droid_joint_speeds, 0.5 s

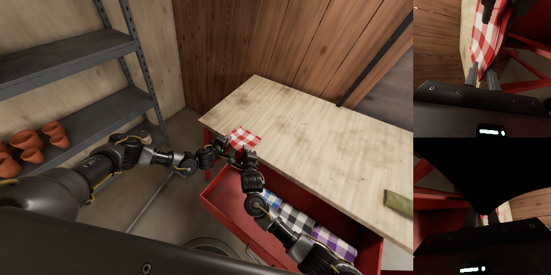R joints 13 10 -53 94 42 -31 -68, 594 -83 833, 95 11 -29, 30 -16 94, 19. L joints 54 17 -106 83 31 -40 -25, 639 -3 834, 85 -41 -34, -29 17 -94, 19. Torso joints 767. Base. Camera 125 14 1458, 63 12 -77, 18 -98 0

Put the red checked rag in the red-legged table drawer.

[-0.01, 0.00, -0.01, -0.02, 0.00, 0.03, 0.01, 0.92, -0.02, 0.00, -0.01, -0.02, 0.03, 0.02, -0.01, 0.93, 0.000, 0.000, 0.000, 0.000]
